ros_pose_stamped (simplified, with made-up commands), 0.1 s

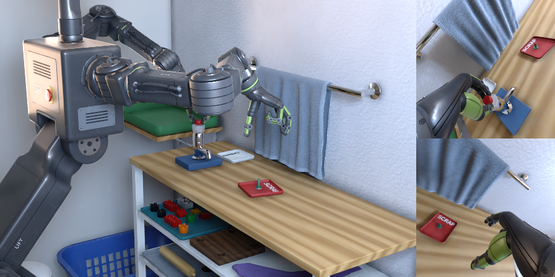R 420 -351 223, -1 1 -100, 94 -33 -1, 93, tips 15 -7 124, 24 101 125, 7 101 126, -10 40 66, -22 39 60. L 487 66 158, 1 2 -100, -87 49 0, 16, tips 16 -31 124, 24 -61 125, 6 -62 125, -10 -41 57, -22 -41 51. Base. Camera -691 -1605 681, 57 78 -28, 81 -59 0
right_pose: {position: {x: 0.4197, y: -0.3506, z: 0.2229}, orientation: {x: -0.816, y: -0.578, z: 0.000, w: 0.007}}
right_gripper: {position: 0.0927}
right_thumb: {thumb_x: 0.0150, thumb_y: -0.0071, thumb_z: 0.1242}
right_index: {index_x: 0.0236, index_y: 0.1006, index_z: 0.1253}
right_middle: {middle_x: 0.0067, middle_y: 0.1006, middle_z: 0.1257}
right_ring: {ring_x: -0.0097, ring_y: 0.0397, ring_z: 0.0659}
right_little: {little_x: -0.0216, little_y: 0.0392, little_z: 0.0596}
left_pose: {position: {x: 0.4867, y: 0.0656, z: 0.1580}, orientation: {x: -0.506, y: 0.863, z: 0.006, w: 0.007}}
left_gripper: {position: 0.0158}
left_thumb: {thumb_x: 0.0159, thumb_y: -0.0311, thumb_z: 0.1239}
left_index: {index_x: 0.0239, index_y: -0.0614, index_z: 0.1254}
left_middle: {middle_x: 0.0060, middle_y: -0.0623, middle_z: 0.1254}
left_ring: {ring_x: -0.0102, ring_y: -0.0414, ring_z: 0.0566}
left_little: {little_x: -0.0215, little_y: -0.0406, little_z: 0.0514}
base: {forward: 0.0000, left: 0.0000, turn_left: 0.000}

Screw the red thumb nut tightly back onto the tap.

right_pose: {position: {x: 0.4194, y: -0.3511, z: 0.2226}, orientation: {x: -0.816, y: -0.578, z: 0.000, w: 0.007}}
right_gripper: {position: 0.0921}
right_thumb: {thumb_x: 0.0153, thumb_y: -0.0068, thumb_z: 0.1244}
right_index: {index_x: 0.0239, index_y: 0.1010, index_z: 0.1254}
right_middle: {middle_x: 0.0067, middle_y: 0.1008, middle_z: 0.1257}
right_ring: {ring_x: -0.0098, ring_y: 0.0399, ring_z: 0.0652}
right_little: {little_x: -0.0211, little_y: 0.0392, little_z: 0.0598}
left_pose: {position: {x: 0.4867, y: 0.0665, z: 0.1580}, orientation: {x: -0.381, y: 0.925, z: 0.004, w: 0.004}}
left_gripper: {position: 0.0009}
left_thumb: {thumb_x: 0.0149, thumb_y: -0.0430, thumb_z: 0.1199}
left_index: {index_x: 0.0226, index_y: -0.0542, index_z: 0.1232}
left_middle: {middle_x: 0.0057, middle_y: -0.0553, middle_z: 0.1231}
left_ring: {ring_x: -0.0102, ring_y: -0.0434, ring_z: 0.0556}
left_little: {little_x: -0.0215, little_y: -0.0416, little_z: 0.0505}
base: {forward: 0.0000, left: 0.0001, turn_left: 0.001}
